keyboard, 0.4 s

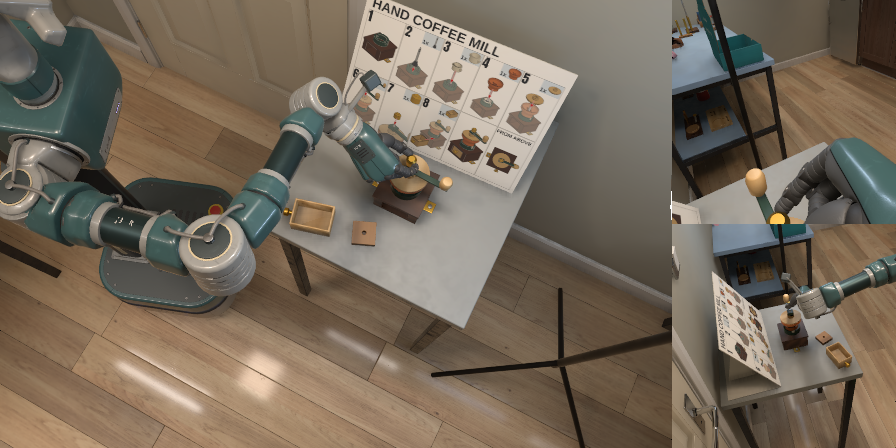R 121 1088 455, 65 72 22, 33 -1 -94, 6, tips 15 33 124, 15 62 125, 7 45 62, -10 43 56, -22 41 51. Base. Camera 1283, -2 96 29, 100 2 0

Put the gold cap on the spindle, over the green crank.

> d2 f9 s1 x6
